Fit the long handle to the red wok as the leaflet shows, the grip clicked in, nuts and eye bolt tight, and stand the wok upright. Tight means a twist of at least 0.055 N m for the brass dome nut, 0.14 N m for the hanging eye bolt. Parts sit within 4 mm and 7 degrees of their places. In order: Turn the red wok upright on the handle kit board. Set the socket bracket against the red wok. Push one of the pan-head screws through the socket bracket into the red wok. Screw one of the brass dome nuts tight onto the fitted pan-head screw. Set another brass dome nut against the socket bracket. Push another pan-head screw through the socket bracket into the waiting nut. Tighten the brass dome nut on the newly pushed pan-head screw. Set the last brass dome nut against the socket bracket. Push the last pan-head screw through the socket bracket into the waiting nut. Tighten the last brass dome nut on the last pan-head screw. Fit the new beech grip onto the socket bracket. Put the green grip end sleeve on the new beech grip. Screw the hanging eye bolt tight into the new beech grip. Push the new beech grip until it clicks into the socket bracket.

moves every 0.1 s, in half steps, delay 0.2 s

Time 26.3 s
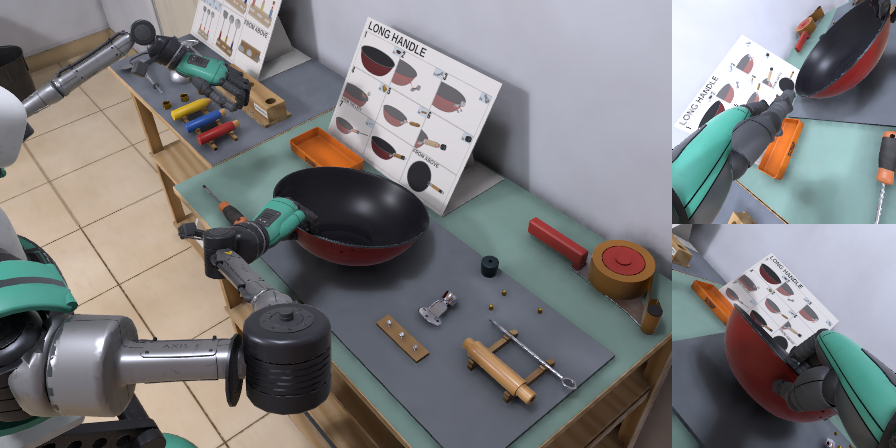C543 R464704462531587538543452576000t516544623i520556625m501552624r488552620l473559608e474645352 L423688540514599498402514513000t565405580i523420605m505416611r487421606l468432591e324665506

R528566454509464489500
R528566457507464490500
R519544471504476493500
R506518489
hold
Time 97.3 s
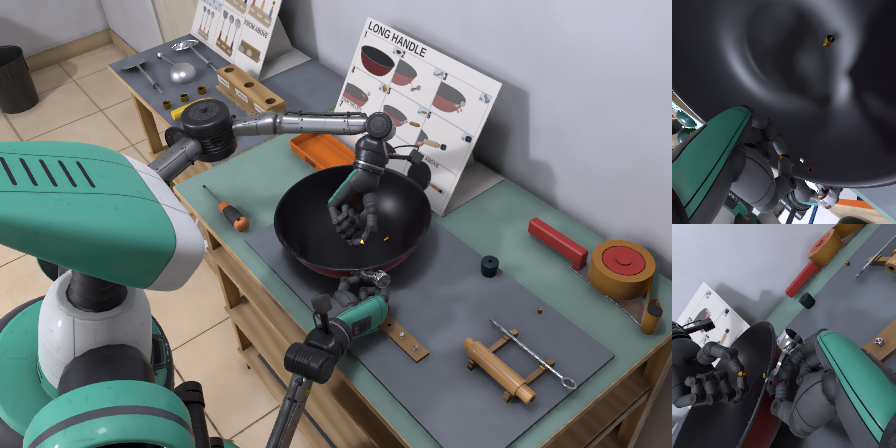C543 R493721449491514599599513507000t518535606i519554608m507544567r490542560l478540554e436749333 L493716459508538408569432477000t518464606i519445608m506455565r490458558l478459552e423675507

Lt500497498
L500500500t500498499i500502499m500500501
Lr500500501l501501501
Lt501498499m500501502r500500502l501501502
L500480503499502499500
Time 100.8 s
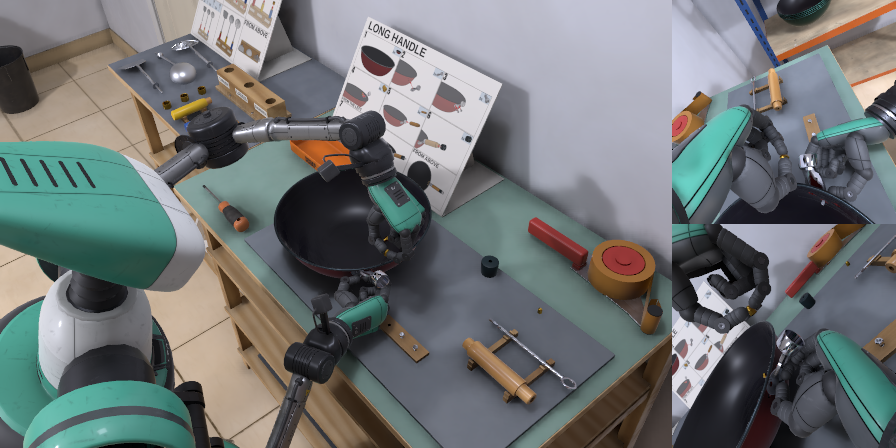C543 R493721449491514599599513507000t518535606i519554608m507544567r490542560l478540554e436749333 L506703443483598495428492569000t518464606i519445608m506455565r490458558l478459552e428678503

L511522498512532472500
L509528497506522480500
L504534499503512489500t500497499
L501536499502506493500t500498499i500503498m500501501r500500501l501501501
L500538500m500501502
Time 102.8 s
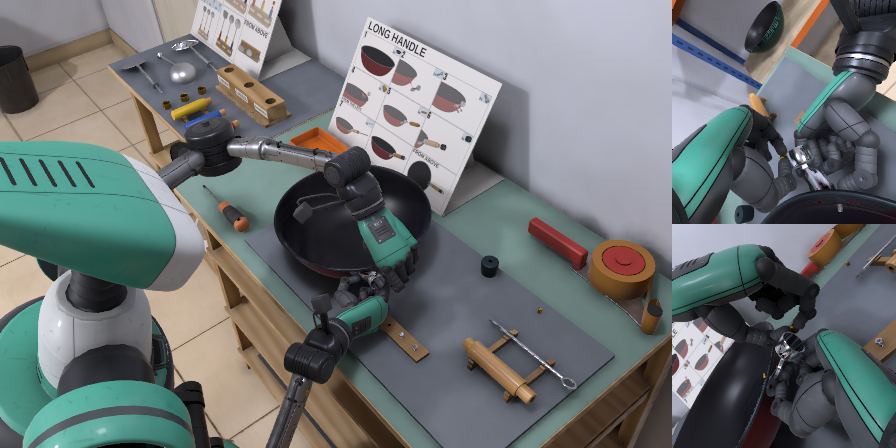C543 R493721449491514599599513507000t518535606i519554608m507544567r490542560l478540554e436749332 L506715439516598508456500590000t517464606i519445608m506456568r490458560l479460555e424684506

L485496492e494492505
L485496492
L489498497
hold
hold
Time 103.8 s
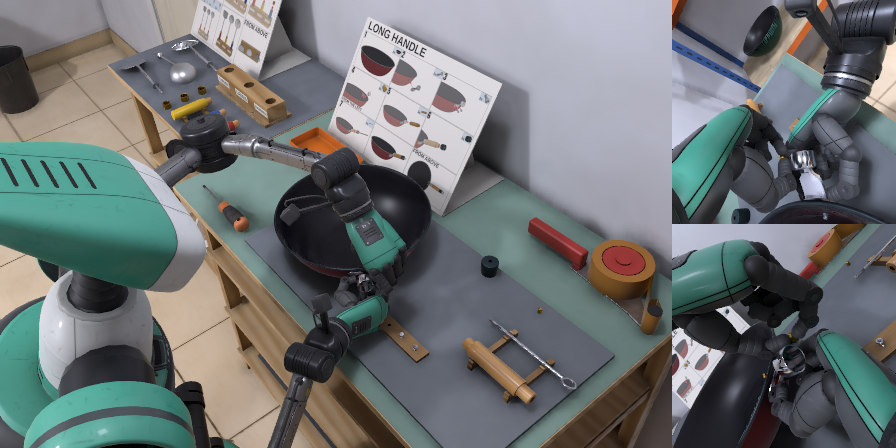C543 R493721449491514599599513507000t517535606i519554608m507544567r490542560l478540554e438749332 L501714437516598508456500590000t517464606i519445608m506456568r490458560l479460555e422683507

L494500497
R498498504 L493498498
hold
hold
L500500500
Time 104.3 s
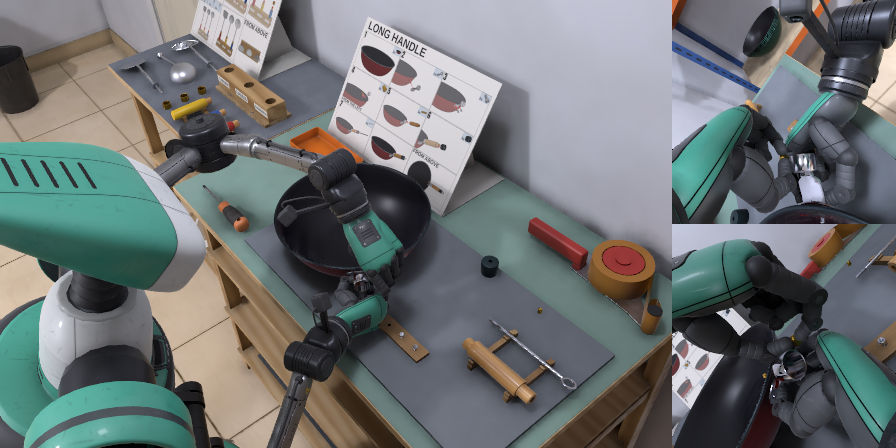C543 R493721450491514599599513507000t516535607i519554608m507544565r490542558l479541552e438749332 L500714436516598508456500590000t517464606i519445608m506456568r490458560l479460555e421683507

hold
L500498500
L506482500
L511462500500498503500
Rt501503499i500497499 L504450502498490513500
Ri500498499m500500501r500500501l500500501 L494446503495478524500
Rm500500502 L486456502493468537500
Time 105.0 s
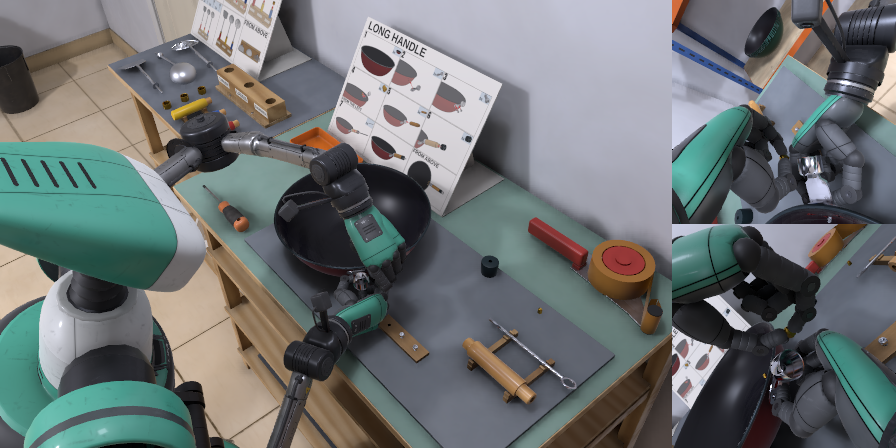C543 R493721450491514599599513507000t516535607i519554608m507544565r490542558l479541552e438749333 L501710437515599508455500590000t517464606i519445608m506456568r490458560l479460555e423681507

Rr500500502l500499502 L481470504490460548500e519472488
L480480505490456551500e514476489
L480482505490456551500e514482489
L481482507491456549500e514486489
L483486508494454549500e507488493
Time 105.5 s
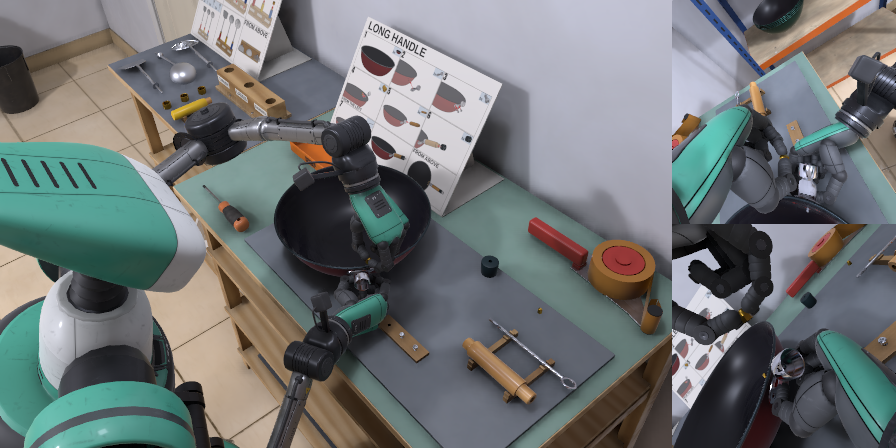C543 R493721450491514599599513507000t517535607i519554608m507544567r490542560l479540554e438749333 L497700437479598500433486573000t517464606i519445608m506456568r490458560l479460555e428675504

L484488509494454549500
L486490511497454549500
L488494511499452548500
L490496512501452548500
L491498514501452548500
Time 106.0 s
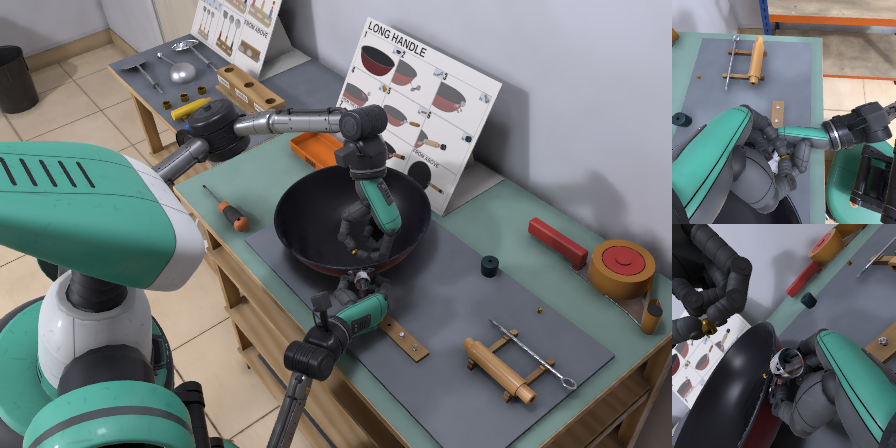C543 R493721450491514599599513507000t517535607i519555608m507544567r490542560l479540555e437748333 L491696439442578477421455542000t517464606i519445608m506456568r490458560l479460555e430672502

L492500515504452548500
L494504517506452547500e500492500
L495506518507452545500e499492501
L497508520509452547500e499496501
L498510524509452547500
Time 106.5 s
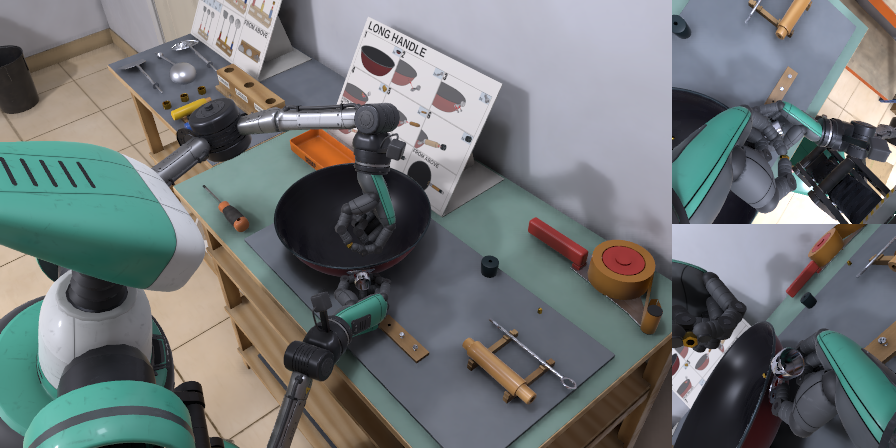C543 R493721450491514599599513507000t517535607i519555608m507544567r490542560l479540555e437748333 L488695442431548446441419504000t517464606i519445608m506456568r490458560l479460555e430671502

L499512525510452546500
L499514525513452546500
L499520525513452546500
L502524528513452546500
L502530531514454547500
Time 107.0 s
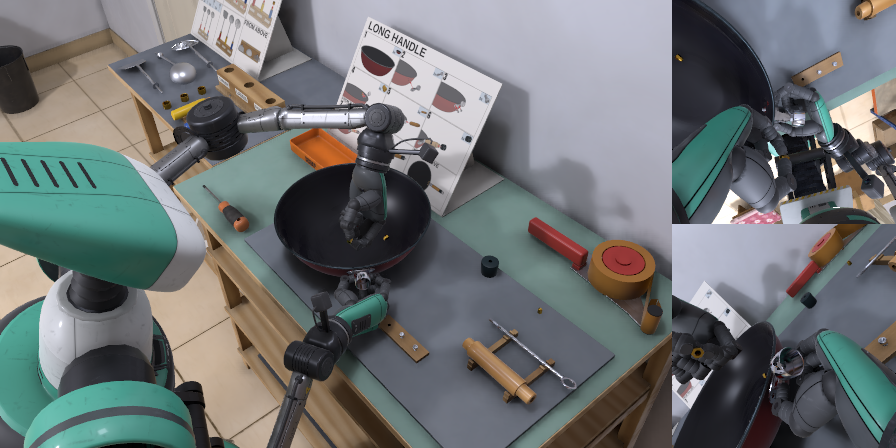C543 R493721450491514599599513507000t517535607i519555608m507544567r490542560l479540555e438749333 L488697446443528423480404480000t517464606i519445608m506456568r490458560l479460555e429671502

Rt502503499m500500501 L500534533514454547500e493502504
L502538534516454546500
L502540537516454546500
L502544537517454547500t501497499i500502499
L503544533517456544500
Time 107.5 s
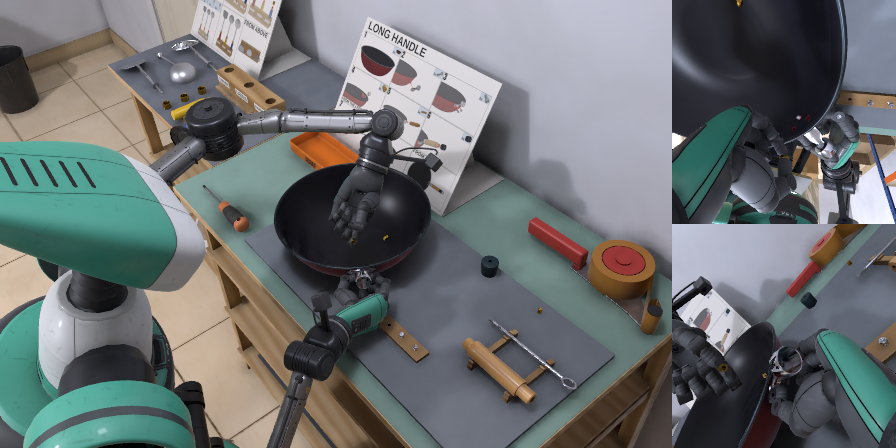C543 R493721450491514599599513507000t517535607i519555608m507544568r490542560l479540555e437748333 L490705454471521407532410470000t517464606i519445608m506456568r490458560l479460555e427673504

L503544503513464534500
L504540475508476523500
L502522476504488510500
L502506490
L500500500500500500500
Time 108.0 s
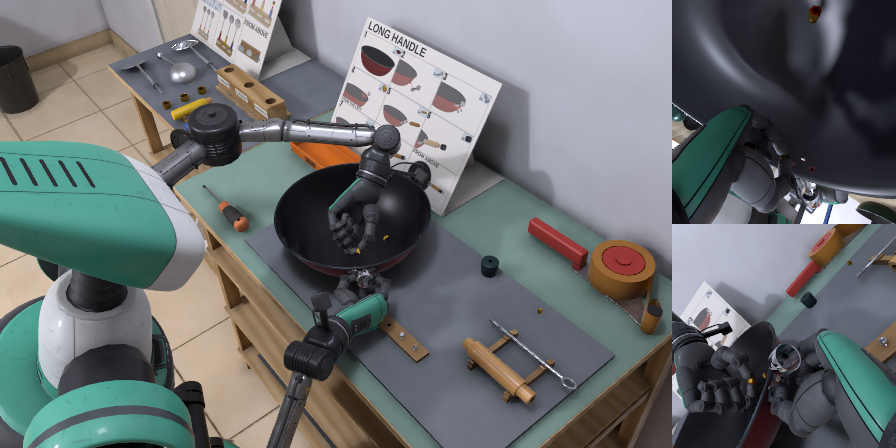C543 R493721450491514599599513507000t518536607i519555608m507544568r490542560l479540555e437748333 L492717457497528404570432478000t518464606i519445608m506456568r490458560l479460555e427676504

hold
hold
L500500497499510493500
R501500501 L502502496496522484500
L503504497495526480500
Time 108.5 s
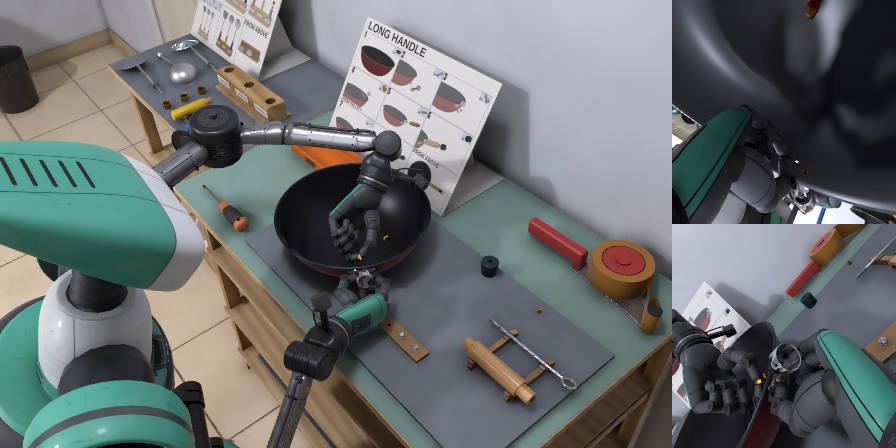C543 R493721450491514599599513507000t518536607i519555608m507544568r490542560l479540555e437748333 L492718456498528404571433479000t518464606i519445608m506456568r490458560l479460555e427677504

L503504497496526481500
L502502496495526483500e514494489
R500500500 L502502496495526483500
L501500499498516489500
hold
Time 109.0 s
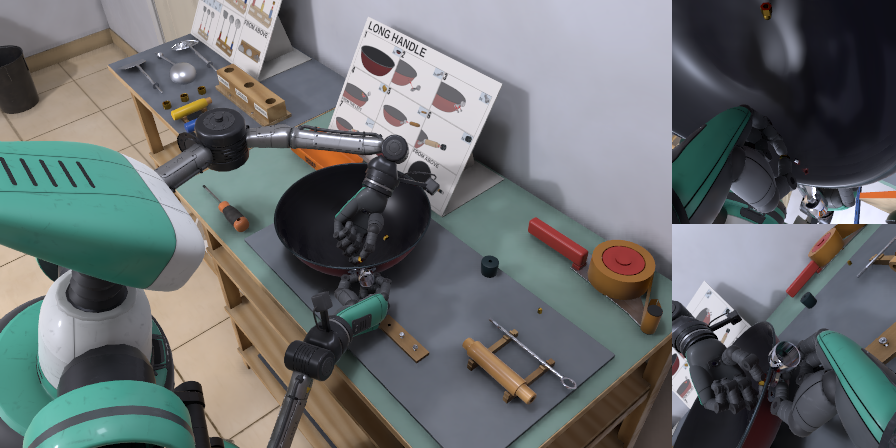C543 R493721450491514599599513507000t518536607i519555608m507544568r490542560l479540555e438748333 L492719456481526405554422468000t518464606i519445608m506456568r490458560l479460555e431677501

hold
hold
L500502494502504493500
L500504489502508484500
L499502487502508482500
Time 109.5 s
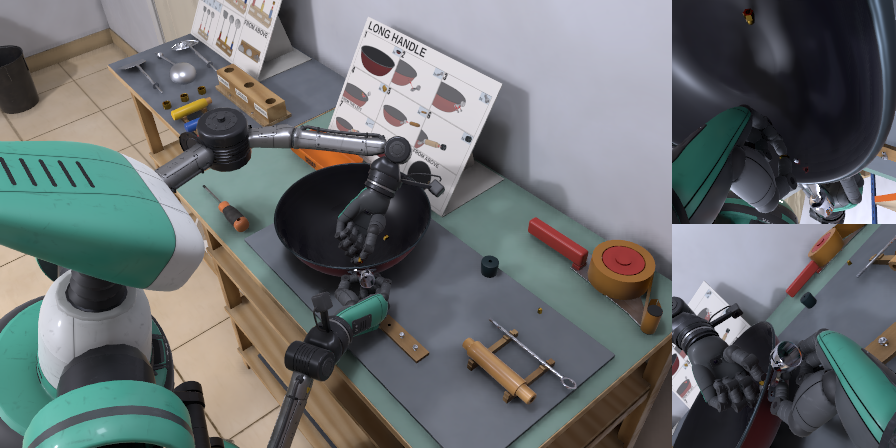C543 R493721450491514599599513507000t518536607i519555608m507544568r490542560l479540555e438748333 L492719456475526407548419465000t518464606i519445608m506456568r490458560l479460555e432677501

L499502490502508484500
L500502494502506490500
hold
hold
hold
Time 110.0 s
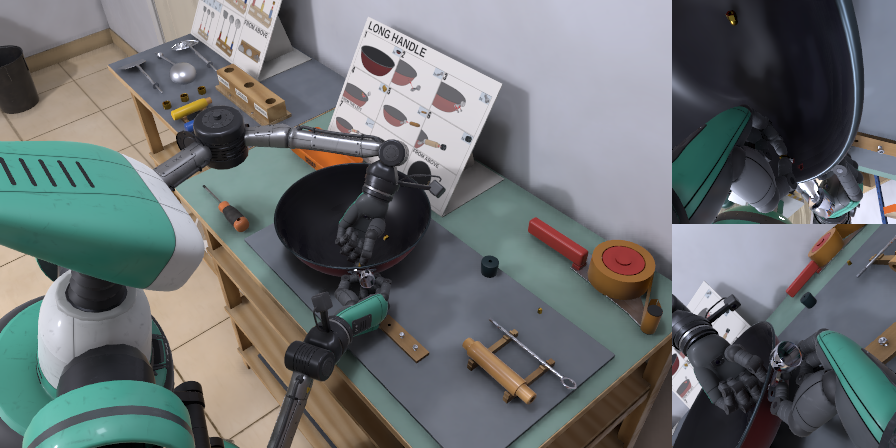C543 R493721450491514599599513507000t518536607i519555608m507544568r490542560l479540555e438748333 L492720453472531409534415461000t518464606i519445608m506456568r490458560l479460555e430676502

L499500499
L499500496
L499502493
hold
L500502494
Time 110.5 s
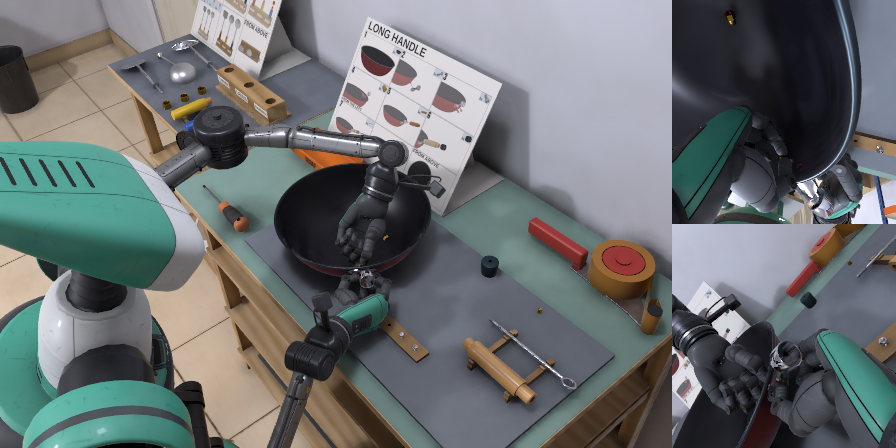C543 R493721450491514599599513507000t518536607i519555608m507544568r490542560l479540555e438748333 L492720453472531409534415461000t518464606i519445608m506456568r490458560l479460555e430676502

L500500494
hold
hold
hold
R499498501 L500500497
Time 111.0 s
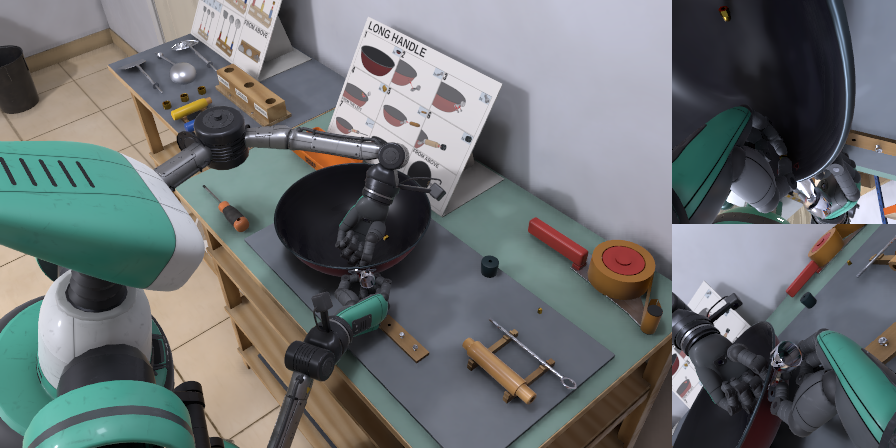C543 R493721450491514599599513507000t518536607i519555608m507544568r490542560l479540555e438748333 L492721452472531409534415461000t518464606i519445608m506456568r490458560l479460555e430676502

R500498503 Li501503499
L500502497t501497499
Li501504498m500500499r500500499l500500499
Rt500503498i501497498 Lt501496498m500499498r500500498l500499499
R500498503i501496498 Ll500499498
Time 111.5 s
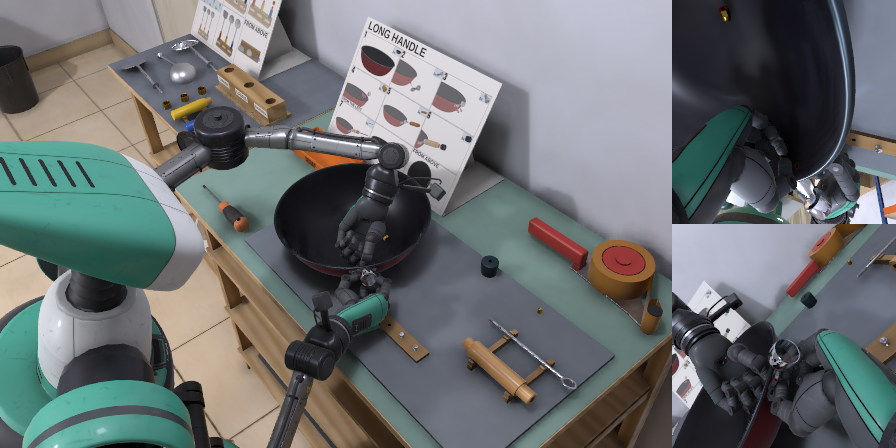C543 R493721451491514599599513507000t518536607i519555608m507544568r490542560l479540555e438748333 L492721452472531409534415461000t518464606i519445608m506456568r490458560l479460555e430676502

Rt500504498m500500499 Lm500500498r500499498
Rr500500499l500501499 Lm500500499
Rm500500498r499500498l500501498
hold
Rm500500498
Rr500501499 L500502494499500496500t501494498i500504498m500500499
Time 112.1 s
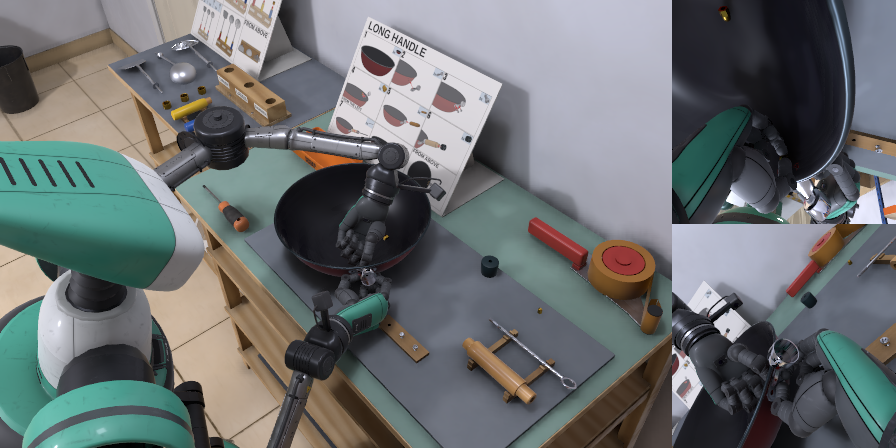C543 R493721451491514599599513507000t518535606i519555608m507544567r490542559l478541554e438748333 L492721451472531409534415461000t518464606i519445608m506456565r490457558l478459552e430676502

L500502494501502480500i500505498r500500499l500500499
L499500496503504462500i501505498m500500498l500499499
L499500496503504439500
L499502496502506421500r500499499e408500548
L499502496498510411500
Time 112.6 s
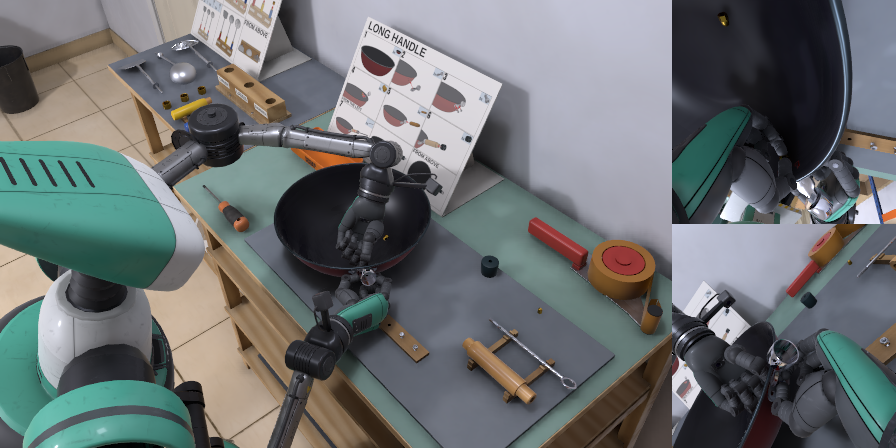C543 R494721451491514599599513507000t517536606i519555608m507544565r490543558l478541553e438748333 L492721451476535409521411460000t518464606i519445608m506456564r490458557l478459552e426676505

L499502496497514407500
L500500497494520404500
L500500497493526402500
L500500494494526409500
L500498494495526416500
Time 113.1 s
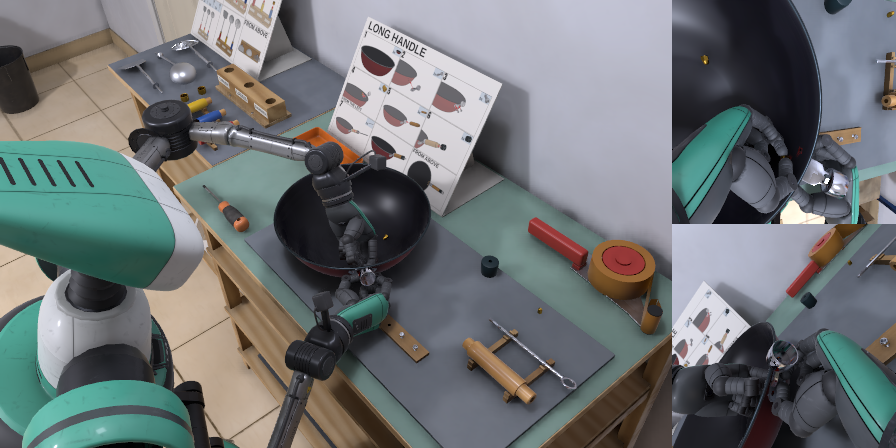C543 R494721451491514599599513507000t517536606i519555608m507544565r490543558l478541553e438748333 L493722452499543410447423464000t518465607i519446608m506456563r490457556l478458551e400680515

L500498494496522435500
L500500497498510466500
hold
hold
L500500497i500504498
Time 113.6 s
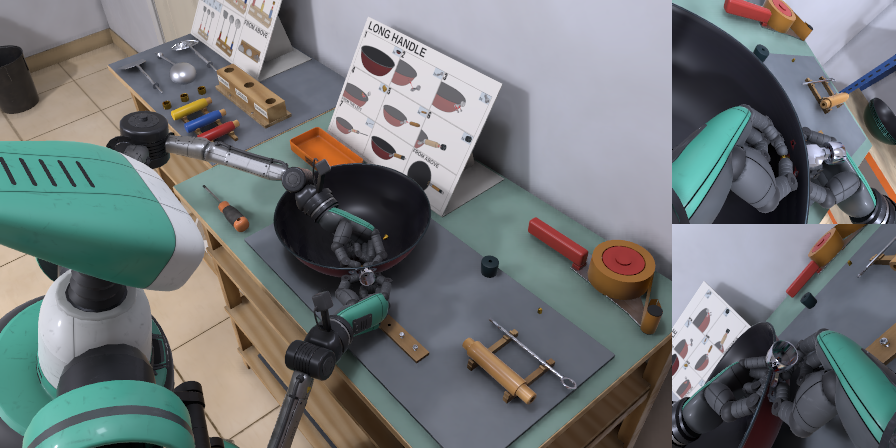C543 R494721450491514599599513507000t517535606i519555608m507544565r490543558l478541553e438748333 L494721451507538408407470481000t518464607i519445608m506456563r490457556l478458551e387685516

L501500499500498506500t500498499i500501499
L500500497498488532500t500501500i500499500
L499500499494476561500
R499498501 L499500499493468580500t500503500i500498500
L497502500494464593500t500503500i500497500e560476496
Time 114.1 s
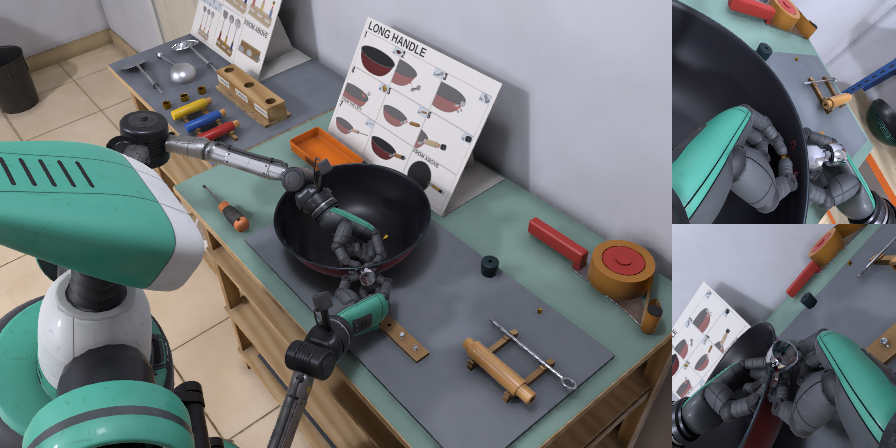C543 R494721451491514599599513507000t517535606i519555608m507544565r490543558l478541553e438748333 L494721451507538408411461478000t518464607i519445607m506456563r490457556l478458551e388684516

L499502499494460599500t500503500i499496500
L499500499493460600500t500501500i499495501
L497500497493460600500e591480477
L497500497493462600500i500497501
L497498497493462600500
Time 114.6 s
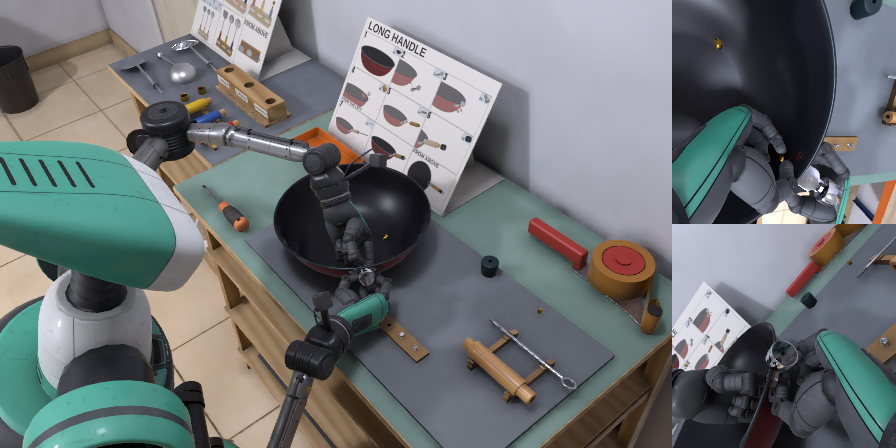C543 R494721451491514599599513507000t517535606i519555608m507544565r490543558l478541553e438748333 L493721451508537407478410462004t518468607i518441607m506456563r490457556l478458551e403679515

L499498499491462602500
L500496497493470580500e566496465
L500498497497486541500i500500501
Li500500501
Li500501501
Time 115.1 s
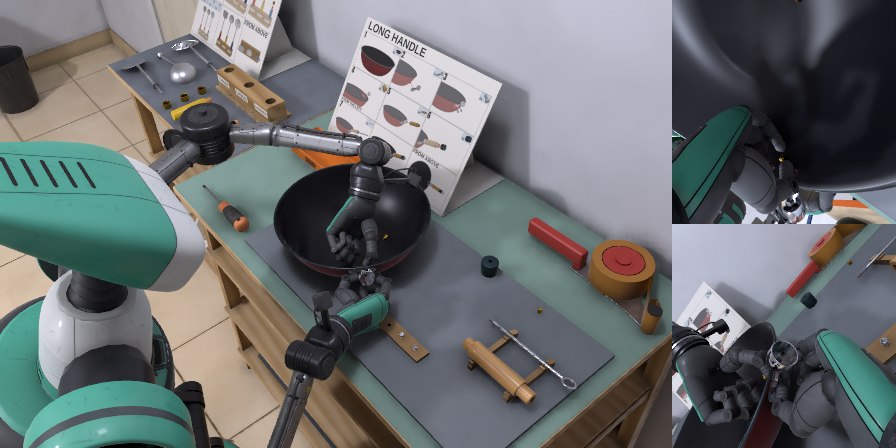C543 R494721451491514599599513507000t517535606i519555608m507544565r490543558l478541553e438748333 L493721451507538408568430477005t518468607i519439608m506456563r490457556l478458551e424676506

hold
Lt500498500i500502500m500501511r500503510l501503508
Lt500495500i500505500
L497498497i500505500m500500509
Rt502505498 Li500505500
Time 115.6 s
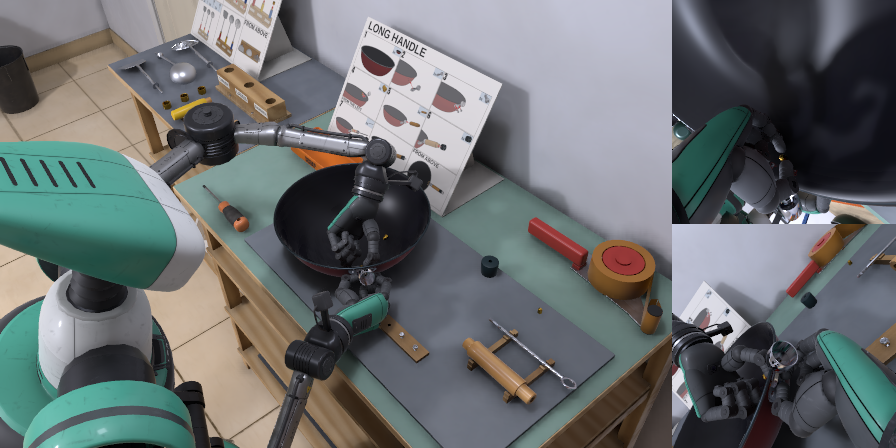C543 R494721451491514599599513507000t517535606i519555608m507544565r490543558l478541553e438748333 L493721451506538408569431477001t518466607i519442608m506457571r490460564l479461557e425676506

Lt500501499i500501499
Lt500497497i501504497m500500499r500500498l500500499
Lt500493495i501507495m500500497r500500497l500500497
Lt501492496l501500497
Lt501491496i502509496m500500497r500500497
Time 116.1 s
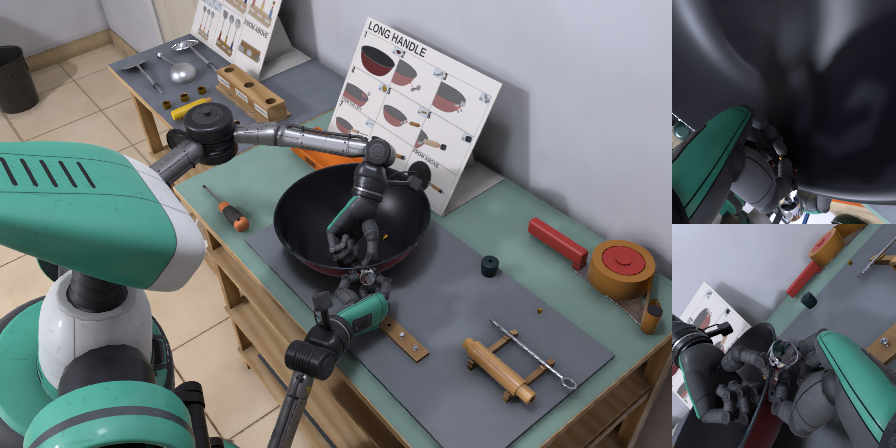C543 R494721451491514599599513507000t517536606i519555608m507544565r490543558l478541553e438748333 L493721451506538408569431477000t518465606i519445607m506456573r490460564l479461558e424676506

Lt500494497i501506497m500500497r500500497l501499498
Lt500496498i500504498m500500497l501499498
Lm500500497r500500497l500500498
L500500500500502494500m500500497l500500498
L500500500503516459500i501504498m500500497r500499497l500500498
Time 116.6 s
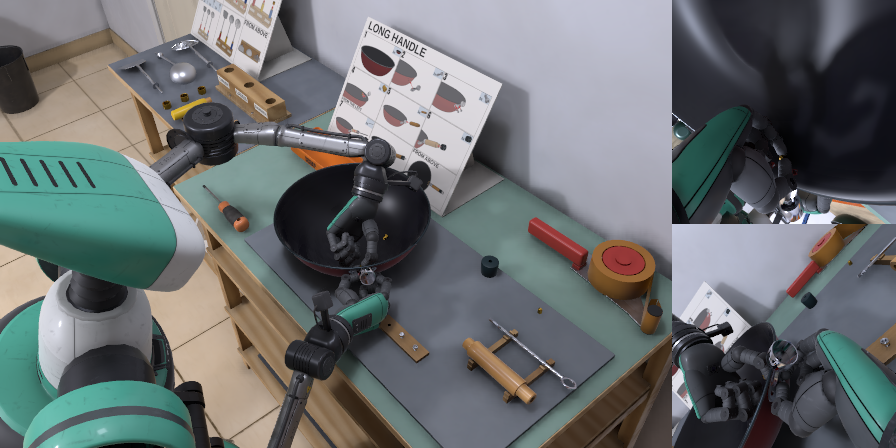C543 R494721451491514599599513507000t517536606i519555608m507544565r490543558l478541553e438748333 L493721451506538408569431477000t517465606i519445608m507456568r490460561l479460555e424676506

L500502500505532418500m500500497l500499498
L500502500507542397500t501495498m500499498
L500500500509544390500t501494497i501505497m500499498r500499499l500499499e411508534
L501500499509544390500t501493497i501506497l500499499
L501500499507542391500t501492496i501507496r499499499
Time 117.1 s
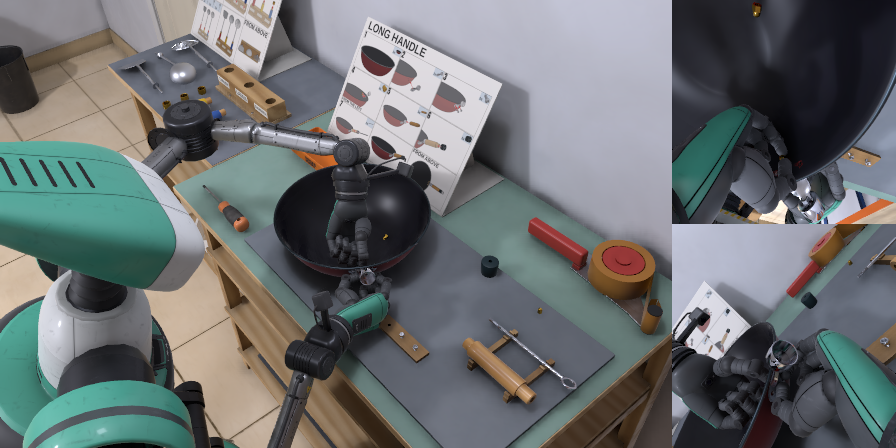C543 R494721451491514599599513507000t517536606i519555608m507544565r490543558l478541553e438748333 L493721451506537407511408463000t517465606i519445607m507456564r490459558l479459552e414677511

L501498499507542394500t501491495r499499499
L500498497506540398500i502508496
L502498496506536410500t502491495r500499499
L500500497505532421500
L501500499504528428500e479542495
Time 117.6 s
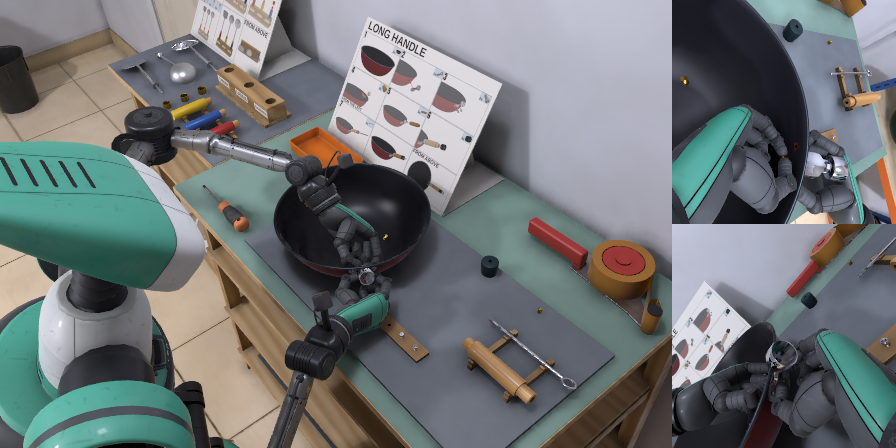C543 R494721451491514599599513507000t517536606i519555608m507544565r490543558l478541553e438748333 L493721451506538408420447473000t517464606i520446607m507455563r490458556l478459551e391682516

L501500499503520448500
L501500499499508476500
hold
hold
hold
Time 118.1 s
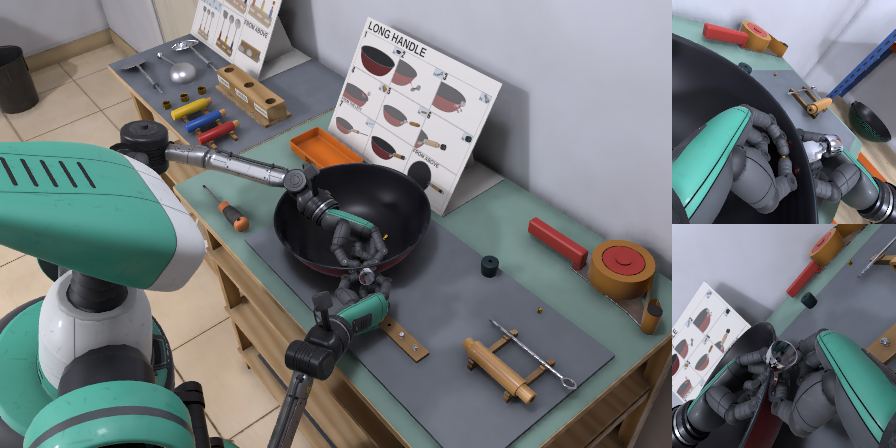C543 R494721451491514599599513507000t518536606i519555608m507544565r490543558l478541553e438748333 L494721451507538408401489488000t518464606i521446608m507455563r490457556l478459551e386690516

L499500499500500500500t501493497i499507496
Lt501497499i500503499
Lt500501500i501500500
Lt500501500i501499500
Lt500502500i500498500
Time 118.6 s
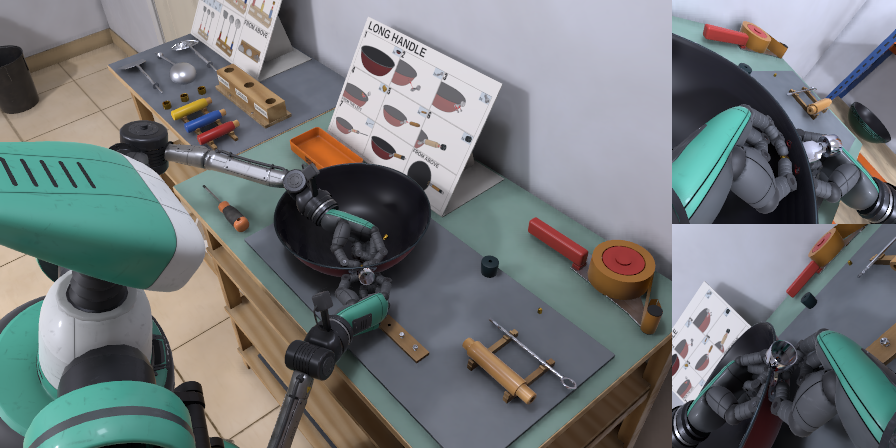C543 R494721451491514599599513507000t518536606i519555608m507544565r490543558l478541553e438748333 L494721451507538408401489488000t518464606i520446608m507455563r490457556l478459551e386690516

Lt500503500i500497500
Lt500503500i500496500
Lt500501500i501496500
L500500500500500503500i501496501
L499500499498492524500t500499500
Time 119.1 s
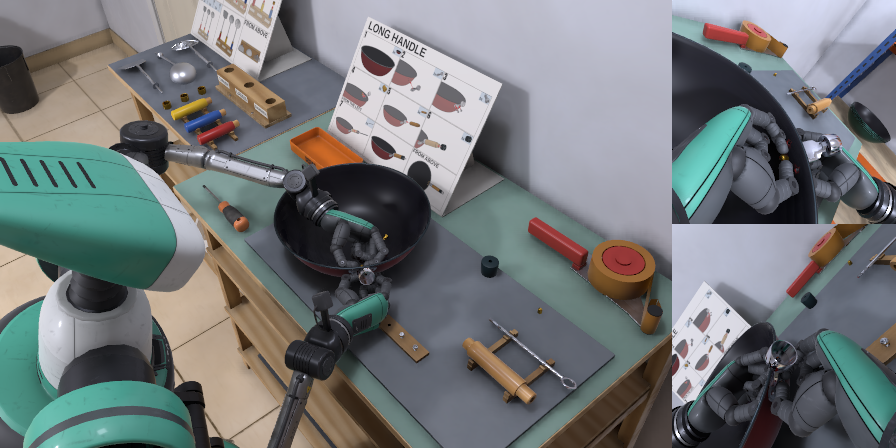C543 R494721451491514599599513507000t518536606i519555608m507544565r490543558l478541553e438748333 L494721451507538408401489488004t518468606i521443607m507455563r490457556l478459551e386690516

L500500497496482551500i500497501
L499502499495474565500
L497502497495468576500
L497502497493464592500i500499501
L499502499493460603500
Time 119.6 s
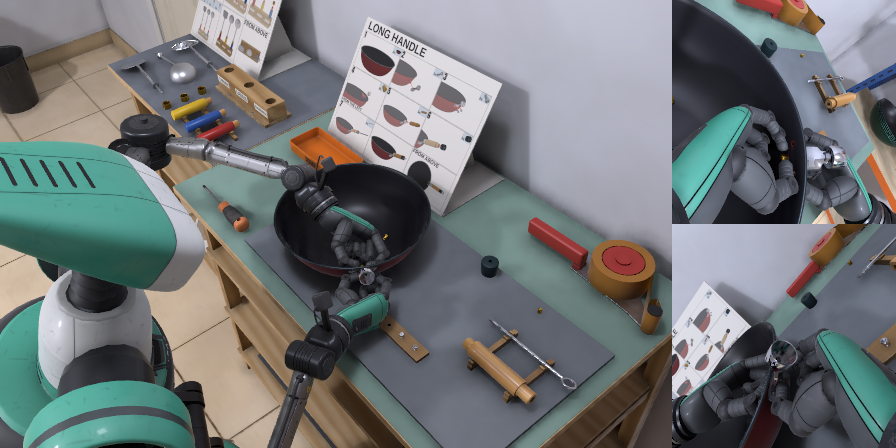C543 R494721451491514599599513507000t518536606i519555608m507544565r490543558l478541553e438748333 L493721451507537407415454475004t518467606i522440608m507455563r490457556l478459551e387686516

L499502499494456610500
L499502496492456612500i499500501
L497500494491458613500e600488472
L497500494491458613500
L499498496491458610500
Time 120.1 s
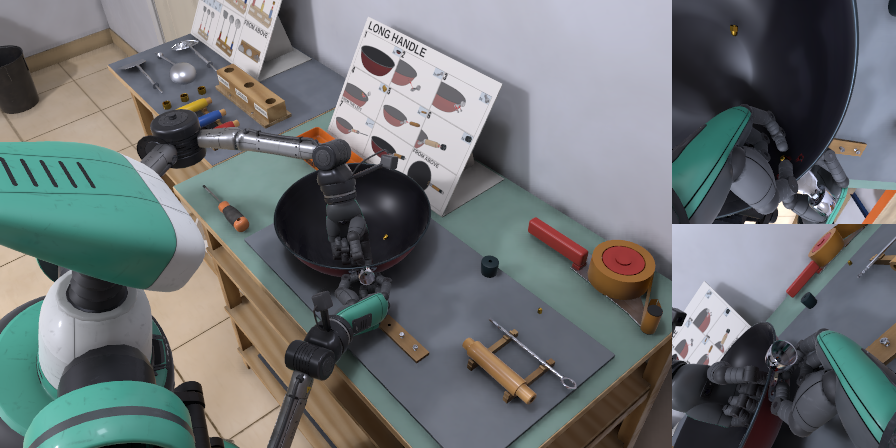C543 R494721451491514599599513507000t518536606i519555608m507544565r490543558l478541553e438748333 L493721451508537408500407463004t518467606i521441608m507455563r490457556l478459551e405684514

L497498497493468586500
L499498496496484545500
Li501499501
hold
hold
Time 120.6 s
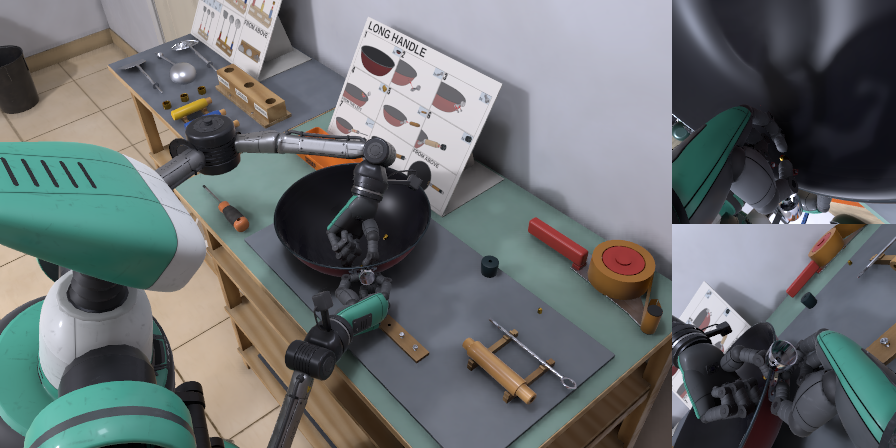C543 R494721451491514599599513507000t518536606i519555608m507544565r490543558l478541553e438748333 L493720451507538408569431477004t518467606i521441608m507455563r490457556l478459551e424683506

Lt500495500i497505500m500501511r500503510l501502509
L501500499
Li498505499
L500498497t500501499i500501499l500500502
Lt500497498i501505497m500500499r500499499l500500499
L500498497500502492500t501493496i502508496m500500497r500500497l500500497
